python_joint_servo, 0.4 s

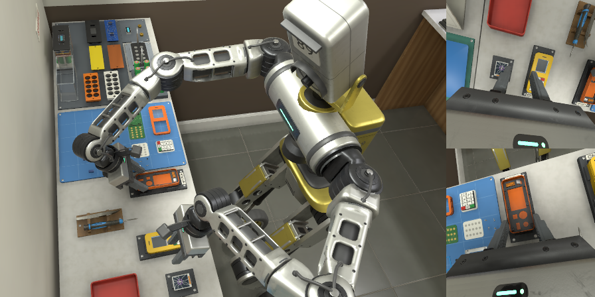R joints 86 11 -103 48 -60 103 42, 461 -93 36, -57 5 -82, 9 100 0, 51. L joints 101 49 -104 122 -106 74 -109, 438 164 94, 34 -3 -94, -8 -100 0, 40. Torso joints 349. Base. Camera 572 534 1006, -30 -54 -78, -93 34 12
right.servo_j([1.495, 0.189, -1.801, 0.845, -1.052, 1.795, 0.737])
right.gripper.move(0.051)
left.servo_j([1.757, 0.854, -1.816, 2.121, -1.853, 1.291, -1.900])
left.gripper.move(0.040)
torso.move(0.349)
base.move(0.000, 0.000, 0.000)

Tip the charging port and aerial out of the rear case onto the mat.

right.servo_j([1.505, 0.192, -1.797, 0.852, -1.047, 1.803, 0.744])
right.gripper.move(0.047)
